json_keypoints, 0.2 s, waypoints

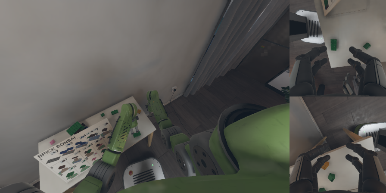R 508 -201 70, -1 1 -100, -100 10 1, 44, tips 18 -30 147, 18 30 146, -18 30 147, -18 -30 147. L 394 -15 156, 0 1 -100, 99 11 0, 57, tips 18 36 147, 18 -36 147, -18 -36 146, -18 36 146. Base. Camera 104 -22 917, 57 -17 -81, -29 -96 0
{"right": {"points": [508.2, -201.9, 189.8, 539.2, -204.0, 69.7, 475.8, -197.8, 70.0], "thumb": [18.4, -30.0, 146.7], "index": [18.4, 29.7, 146.4], "middle": [-18.4, 29.5, 146.7], "ring": [-18.4, -29.7, 147.0]}, "left": {"points": [393.7, -16.8, 276.3, 431.9, -10.9, 156.3, 355.6, -19.5, 156.2], "thumb": [18.4, 36.4, 146.7], "index": [18.4, -36.3, 146.7], "middle": [-18.4, -36.4, 146.3], "ring": [-18.4, 36.4, 146.5]}, "base": [0.0, 0.0, 0.000]}

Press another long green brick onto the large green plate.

{"right": {"points": [508.2, -201.7, 189.8, 539.1, -203.9, 69.6, 475.9, -197.7, 70.0], "thumb": [18.4, -30.6, 146.7], "index": [18.4, 30.7, 146.7], "middle": [-18.4, 29.4, 146.5], "ring": [-18.4, -29.5, 146.7]}, "left": {"points": [378.7, -30.1, 225.7, 417.0, -24.0, 105.8, 340.9, -36.0, 105.7], "thumb": [18.4, 36.6, 146.7], "index": [18.4, -36.6, 146.7], "middle": [-18.4, -36.7, 146.4], "ring": [-18.4, 37.0, 146.4]}, "base": [-0.1, 0.0, 0.000]}
